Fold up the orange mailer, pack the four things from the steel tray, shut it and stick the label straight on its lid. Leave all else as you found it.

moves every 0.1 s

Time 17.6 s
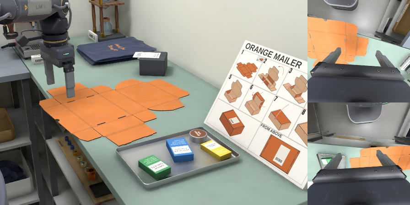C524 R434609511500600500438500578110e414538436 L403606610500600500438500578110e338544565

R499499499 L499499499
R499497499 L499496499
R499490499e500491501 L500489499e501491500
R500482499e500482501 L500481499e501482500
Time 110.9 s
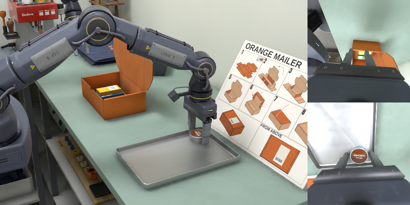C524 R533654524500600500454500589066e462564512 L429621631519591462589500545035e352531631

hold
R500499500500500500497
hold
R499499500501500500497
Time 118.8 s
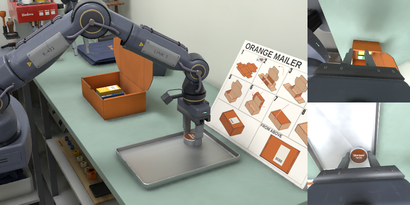C524 R528654520500600500454500589053e459558510 L429621630519591462589500545035e352531631

R499498500500500500495
R499485499
R499468499
R492454502
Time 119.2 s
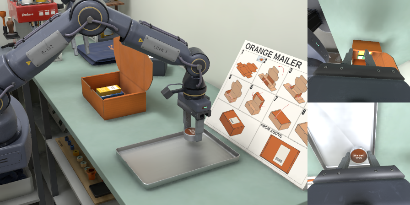C524 R528648520501600500454500589053e457555509 L430621630519591462589500545035e352531631

R483447504
R467456508
R452470512
R442485515
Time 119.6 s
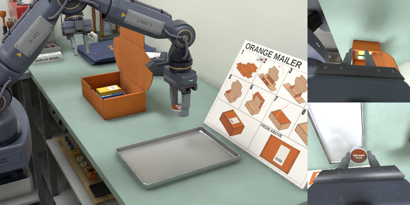C524 R515630523501600500454500589053e444540507 L429621630519591462589500545035e352531631

R441494516
R442499523e466477500
R447501530e471483505
R454501540
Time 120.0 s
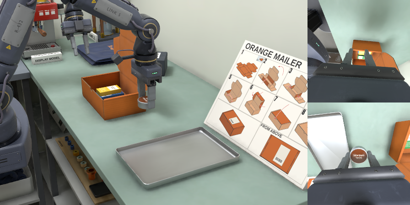C524 R491629533501600500454500589053e429529506 L429621630519591462589500545035e352531631

R463501547
R471502553
R475502557
R478502558
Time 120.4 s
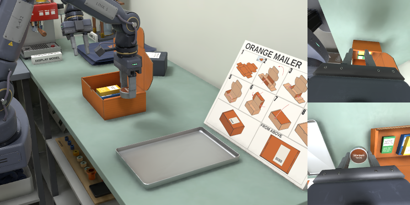C524 R477630556501600499454501589053e424529516 L429621631519591462589500545035e352531631

R479502557
R479502557
R480502558
R487501537
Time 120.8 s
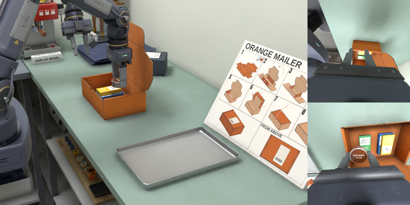C524 R468631581500600499454501589053e423533531 L429621631519591462589500545035e352531631

R494500515
R499499500
hold
hold
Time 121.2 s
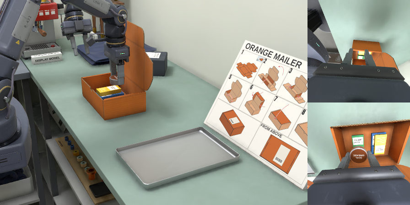C524 R467631585500600500454500589053e422534533 L429621631519591462589500545035e352531631

hold
hold
R500499498
hold
R500499498
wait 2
R500516498
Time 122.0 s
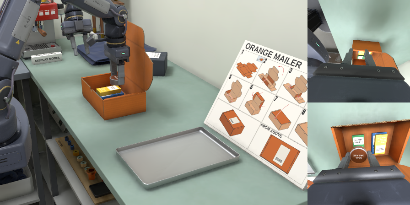C524 R467631584500600500454500589053e422534533 L429621631519591462589500545035e352531631

R499532498
R499534498
R500527499
R499522499
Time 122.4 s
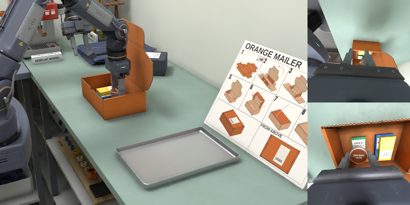C524 R467644584500600500454500589053e426538537 L429621631519591462589500546035e352531631

R499518499500500500514
R500509499
hold
hold
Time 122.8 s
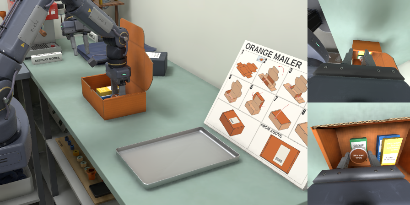C524 R467649584500600500454501589064e427540539 L429621631519591462589500545035e352531631

hold
hold
R499500499
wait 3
R499488499
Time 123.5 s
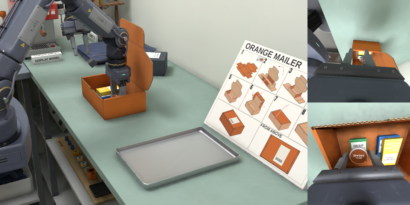C524 R467649584500600499454501589067e427540539 L429621631519591462589500545035e352531631

R499476499
R500471499
R500472499e491491493 L501499496
R500466499 L510501484
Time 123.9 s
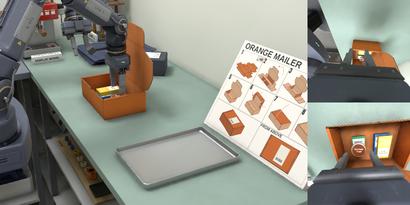C524 R467637584500600500454500589067e424536535 L430621630519591462589500546035e352531631

R499460497501500500478 L520503471
R498453495503495499500 L525506465
R497452493505489499500 L524510466
R497458494508481498500 L517522475
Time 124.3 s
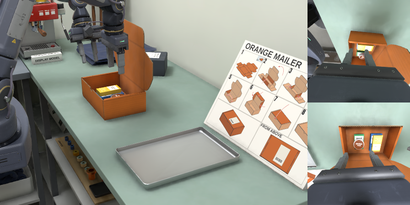C524 R466618582501600506444496583062e419529525 L440625616519591462589501545035e360532631

R497465496510476498500 L510531485
R497468497511473497500 L504522494
R497468497512472497500 L500507498
R496468496512473497500
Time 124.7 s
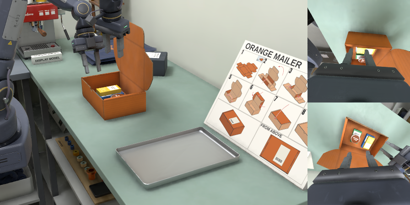C524 R465604581500597523416487553045e419525510 L442633614519591462589500545035e366535633

R496467496512473497500 L499499499
R498466498512472497500
R500467500512472498500
R503467503513472498500
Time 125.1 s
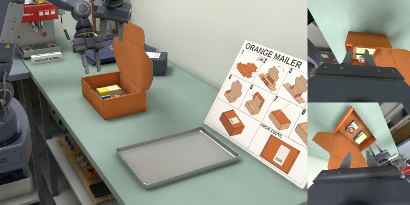C524 R465589581491592538402485512045e419524500 L442633614519591462589500546035e366535633

R505469505512473497500
R510472507512473497500
R515476509512473497500
R523484511511475497500
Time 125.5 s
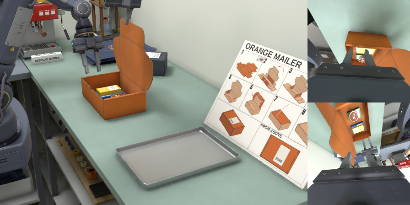C524 R471578584477585548405491470045e426527501 L442633614519591462589500546035e366535633

R529493514510478498500
R535506519506487499500
R534518522502496499496 L499501499
R517525522 L499507499
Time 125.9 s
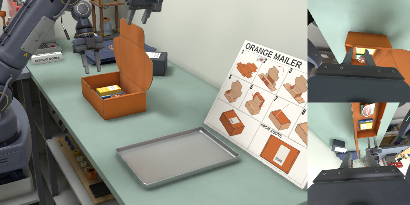C524 R485582593470582549411495454045e441538512 L442634614519591462589500546035e366535633

R499527518500500500470e504507514 L499512500
R491522513 L499508500
R492516509500501500460 L499503500
R496508504500501499469
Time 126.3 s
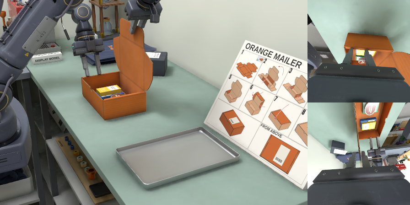C524 R482591598470582549411495455010e442540516 L442636614519590462589500545035e367536634

R499502501
R500499500500500500500
R500499500501500499500
R500500500504500492500
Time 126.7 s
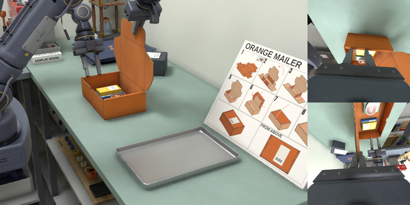C524 R483591599472582550411498455003e442540516 L442636614519590462589500545035e367536634

R502500501508500484500
R503501501510500480500
R503503502511500479500
R504504502511500479500
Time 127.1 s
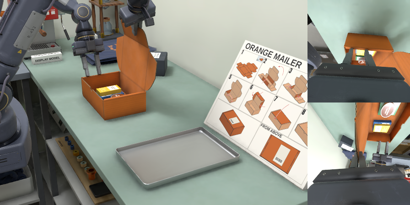C524 R484592599495578562415529457003e435533508 L442636614519590462589500545035e368536634

R504505502511500479500
R502506501511500478500
R499507500512500477500
R497508499513500475500
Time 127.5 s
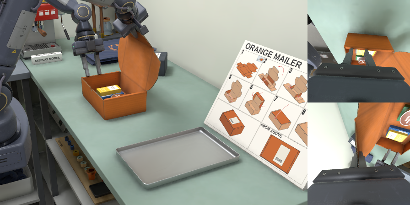C524 R484594600519564575430562465003e430529498 L442636614519590462589500546035e368537634

R495508498514500474500
R495509497511500477500
R496509498509500480500
R497508498508500484510
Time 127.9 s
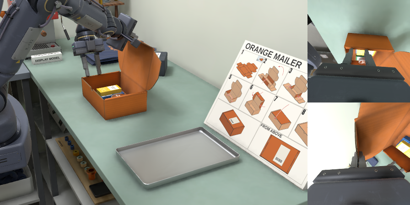C524 R482597599537540584457587478003e438536484 L442636614519590462589500545035e368537634

R495509497504500491506
R493512497500500500528
R490518495496500508500
R489519494494500511500
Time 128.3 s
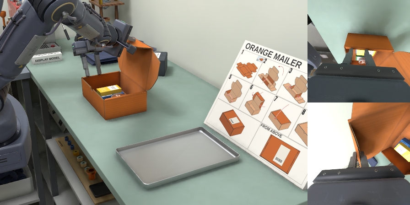C524 R479601597538539584457588478018e442540481 L442636614519591462589500545035e368537634

R491515495495500509500
R497507498
hold
hold
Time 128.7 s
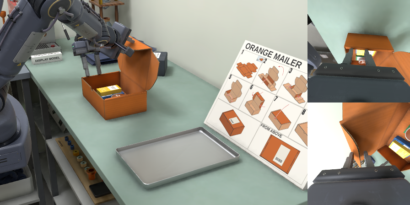C524 R478603596536543583453585476032e440538482 L442636614519591462589500545035e368537634

hold
hold
R494511497496500508513
R488519494493500514519
R488519494492500516500
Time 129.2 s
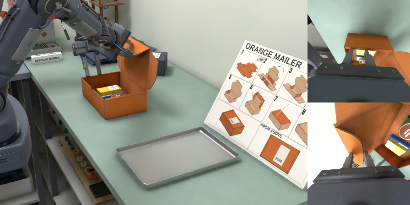C524 R475606595532550581446580472042e438536484 L442636614519591462589500545035e368537634

R491517496492500517500
R496513498493500515500
R499509499494500513500
R500506500496500508500
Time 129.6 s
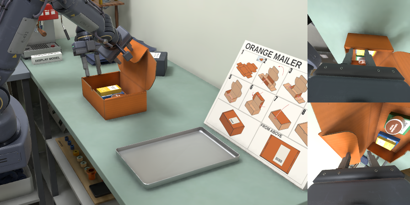C524 R473611594521562576432565466051e433531491 L442636614519590462589500545035e368537634

R498503499497500505500
R491494495497500506500
R485483492496500508500
R487476493495500509500
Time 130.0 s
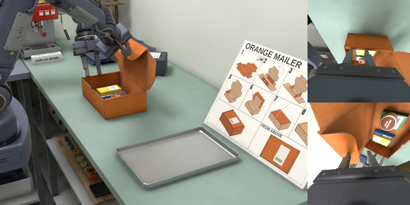C524 R470608592516566573428558463051e427528492 L442636614519590462589500545035e368537634

R493473495495500509500
R497469487495501507500
R499467475494501505500 L498500501500500500515
R505476464491501507500 L494486509501500500500
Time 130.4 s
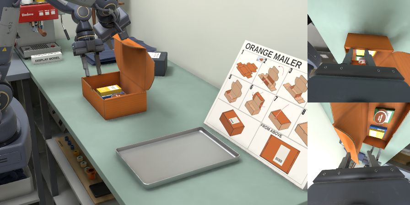C524 R469595586509573567422547460051e418524489 L442636614519590462589500545035e367536634

R513489458488502510500 L491469518
R518499456486502511500 L495459524502500500500
R522503456486502511500 L500459525
R527507463486502511500 L506462526502500501500
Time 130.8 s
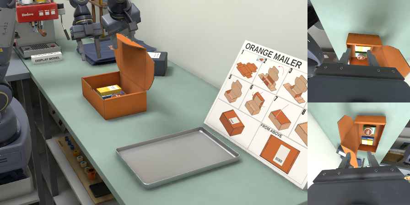C524 R476593568499585552415527455051e419525488 L440621623519591464589499545050e360533632

R532511472486502511500 L511462527
R537514488486502510500 L513462527501500501500
R538518503488501509500 L515464526501500500500
R528526512493501505500 L523471522502500500500
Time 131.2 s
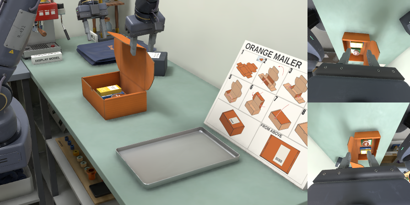C524 R491598562487593535411504454051e434532500 L446605635519592466589499546050e362533632

R515533514 L531483516
R504529511 L530505504502500500500
R498522508 L524523495502500500500
R497510503 L514527491
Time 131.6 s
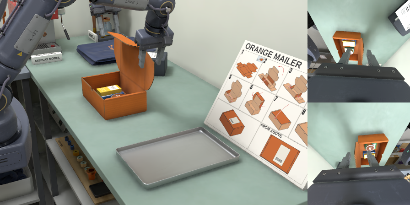C524 R495611567486593533411502455051e440536506 L458606638518593468589499545050e373539634

R498503501 L507521492
L502511496
hold
hold
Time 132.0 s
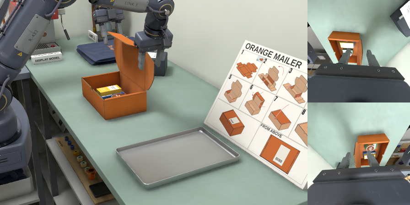C524 R495612568486593533411502455051e440536506 L460612636518593468589498546050e375540634

hold
hold
hold
R498499500
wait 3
R501500500500500501465 L500500499501500500465
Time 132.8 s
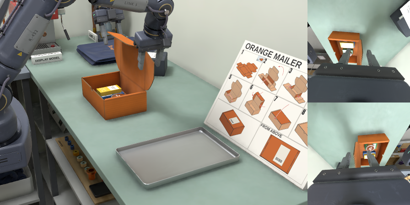C524 R495612568486593533411503455051e440536506 L460612636518593468589498545050e375540634

R503500500500499501460 L501500499501500501460
R503500500500499501460 L501499499501500501460
R500499500500500500460 L500499500500500500460
R498499500500500500460
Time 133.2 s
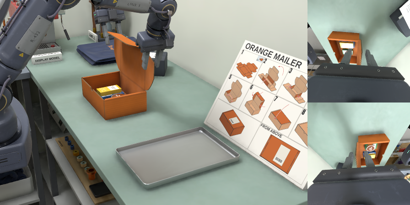C524 R496612568484593533411501454027e441537506 L461612636517594469589499545035e376541634

L498499500500500500465
hold
hold
hold
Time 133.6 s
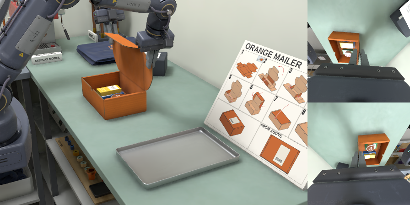C524 R496612568484593533411501454002e441537507 L460612636517594469589499545007e376541634

hold
hold
hold
hold
R493500497501514499500 L494500496500486499500
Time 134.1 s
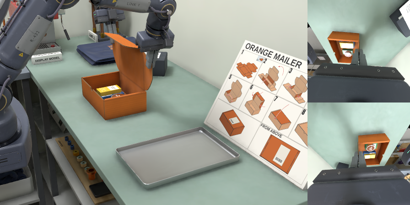C524 R496612568485593533410502456002e441537506 L460612636518594470588498547002e376541634

R487500495501528498500e473480490 L488500492500472498500
R483500495502535498500e467478489 L486500488500466497500
R484500497502535499500e469481491 L488501488500466497500
R484500499502534499500 L490501487500465498500
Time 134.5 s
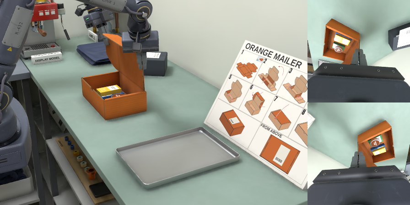C524 R489612566506592539400505505002e428529501 L455612632535592483554495584002e364531627

R484501501502533499500 L491501486499466498500
R485501503503534499500 L493501485499467497500
R485501504503534500500 L495501485499467497500
R486501506503534500500 L497501484498466497500
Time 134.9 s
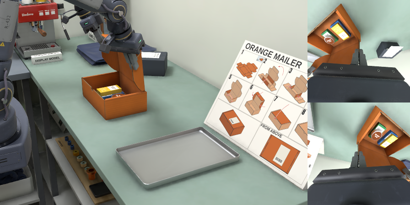C524 R483613568526590535415504553002e417523501 L453612626543590502507495600002e358525618

R487501507503533500500 L498501485498467497500
R488501509504534500500 L500501485498466497500
R489501510504533500500e471498536 L501501485497467497500
R491501511505533500500e469501542 L503501485497467496500
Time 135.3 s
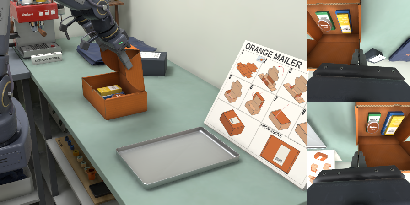C524 R478613571542588523451500587002e405521511 L453613620542588520458499591002e359523608

R493501510504528500513 L504501488497472497513
R499500501500503501500 L501500498499497501500
R506499491496474502528 L497499510501526505528
R511498488495460502500 L497498516502539506500
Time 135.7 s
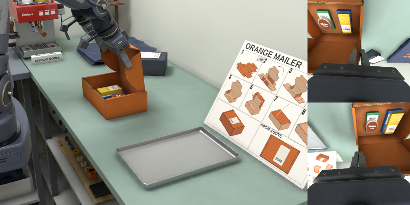C524 R479613571538589525444501583006e404521514 L453613621541590517465498594020e361522607

R512498488495460502500 L500497517501539505500
R512489488496468501500 L498490516501532504500
R511475486498483500500 L494475516500518502500
R509470487499490500500 L494470514501511501500
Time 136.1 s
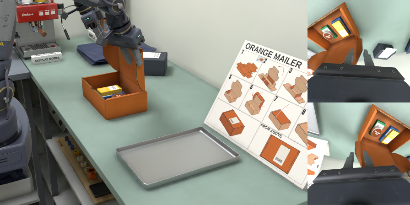C524 R484606566526591533417503556030e414522500 L452606628541591502503497600030e356525617

R509478492497484500500 L499478512502517502500
R510490499495476500533 L506490509503524504533
R512496503494472500500 L509497509503527505500
R512499503495472500500 L510499507503527504500
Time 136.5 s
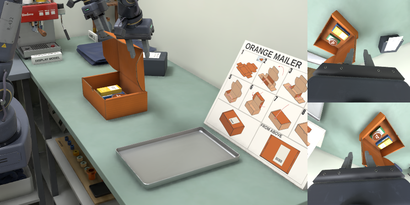C524 R489602565514593533403506524046e420524500 L454602632534594492537494593031e359527621

R512499503495473500500 L510499507503527504500
R512499503495473500500 L510499508503528504500
R512500504495473500500 L509500508503528504500
R512500503494472500500 L509500508504528504500
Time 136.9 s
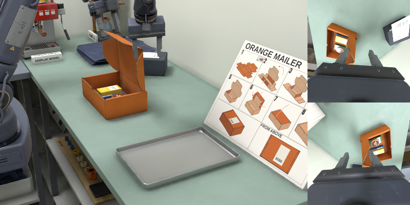C524 R495602567501596529402506483063e429529505 L459602636523596484572494569063e369532626

R512500503494472500500e523517520 L510500508504527504500
R511502503495473500500e521518520 L509502508503527504500
R511505503495473500500 L509505507503528504500
R508511503495475500500 L507512505503524504500
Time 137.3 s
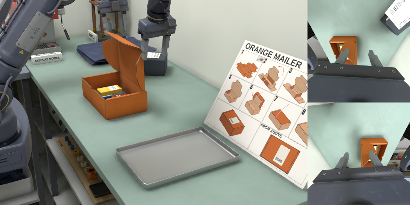C524 R500604568491598519416503445063e439537513 L463604639510598482593497536063e380540629

R504521503497482500500 L506521500502518503500
R495522505499489499500 L501522492502511501500
R483512507500496497500 L496511481502504498500e496492492
R473502509502499495497 L491502473503501496497
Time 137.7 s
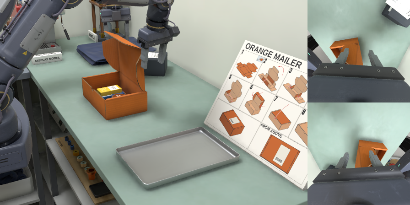C524 R496611571490598516425503434063e441539516 L464611634508598484597496522063e384542629

R471499508503500494497 L490499472503500494497
R474501510503500493487 L493501473503500493487
R478501512504500493500 L497501476504500493500
R479503508506501490485 L494502478506499489492
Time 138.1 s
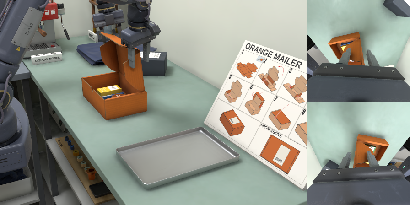C524 R486612576501598521426515434048e432532511 L461612624518598490596485522047e376535625

R476506497509501483500 L484506481508499483500
R473510489510500480500 L475510485509500480500
R475513488509500483500 L475513487508500483500
R481517491507500486500 L481517490507500486500
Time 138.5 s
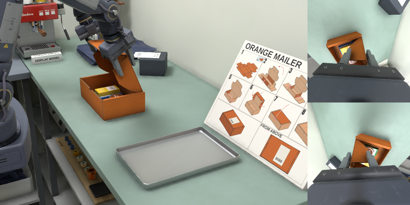C524 R476617572526590534433543439048e419524500 L452617618543590502589457518047e359527620

R485519492506500488500 L485519492507500487500
R488518493506500489500 L488518494506500488500
R490517495506500490500 L491516495505500490500
R492516497505500491500 L494515496505500491500
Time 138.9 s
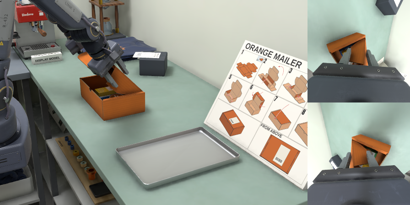C524 R471624569541581542442558443048e413522500 L448624616558581510580442514047e356524614

R494511498503500494500 L495511495503500494500
R496505499 L496504496
hold
R500500500 L500500500500500500500
